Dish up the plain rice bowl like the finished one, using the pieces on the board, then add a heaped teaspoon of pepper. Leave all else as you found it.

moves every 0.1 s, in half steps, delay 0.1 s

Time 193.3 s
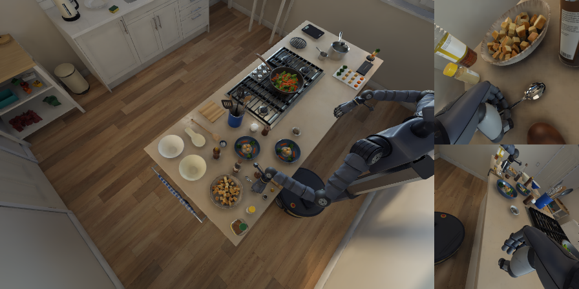C565 R756795452500600500405500468016t515532624i521563626m504563626r487563621l472565609e850722439 L582824317517598510569481570000t518462605i519448606m506457572r490460565l479461559e659759287

Lt502484490i503513492m500500497r500500497l501499497
Lt502484490i503514491m500500497r500500497l501499497
Lt502484491m500500497
Lm500500497r500500497l500500498
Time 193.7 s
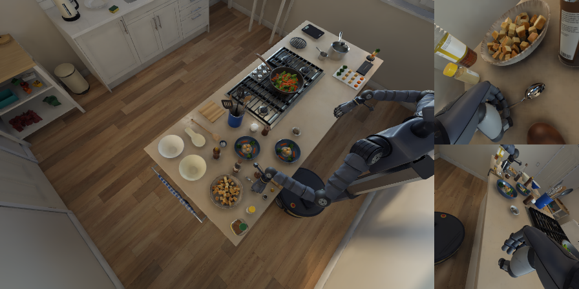C565 R756795452500600500405500468016t515532624i521563626m504563626r487563621l472565609e850722439 L581823317517598510569481570000t517460604i519449606m506456569r491460561l480460555e659759287

Li503515490m500500497r500500497l500500498
hold
Lm500500497r499499498l500499498
hold
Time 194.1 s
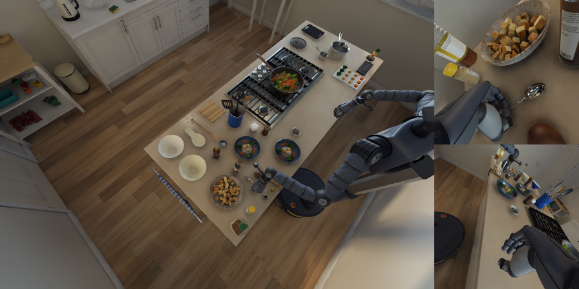C565 R756795452500600500405500468016t515532624i521563626m504563626r487563621l472565609e850722439 L581823317517598510569481570000t517460605i520449607m506456565r491460558l479460553e659759287

L500494500
L500486500m500499498r500499499l500499499
L500474500
L500464500
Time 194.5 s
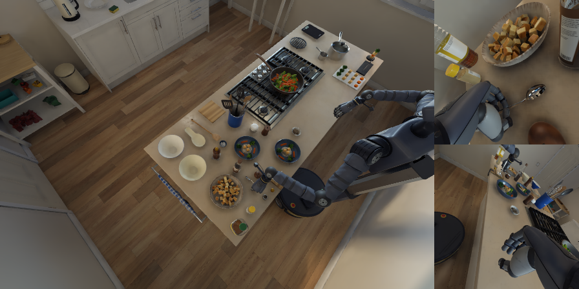C565 R756795452500600500405500468016t515532624i521563626m504563626r487563621l472565609e850722439 L582820317517598510569481570000t517460605i520449607m506456563r490459557l478459551e659758286

L500450500r500498499
L502438500
L508422510e489480485
L515416524498504500500e487478487
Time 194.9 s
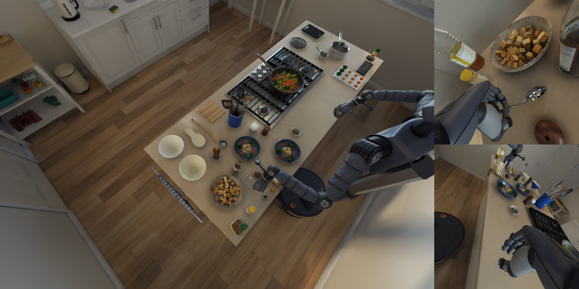C565 R756795451500600500405500468016t515532624i521563626m504563626r487563621l472565609e850722439 L583804319517598510569481570000t517460605i520449607m506455562r490457556l478458551e658755283

L523440540497522503500
L534470555496542507500
L546484568496552509500
L553486580498554510500
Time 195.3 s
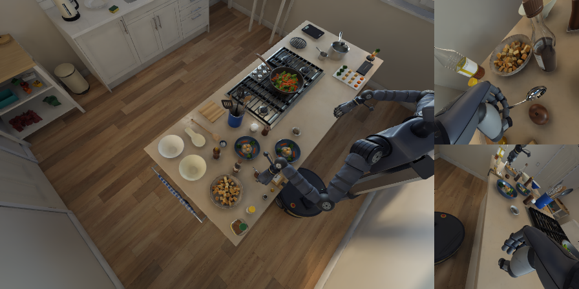C565 R756795452500600500405500468016t515532624i521563626m504563626r487563621l472565609e850722439 L589798329514599503586487550000t517460605i520449607m506455562r490457556l478458551e658752280

L554488584498554508500e496486489
L554488584498554508500e487482493
L554486584498552510500e482484498
L556486585498552510500
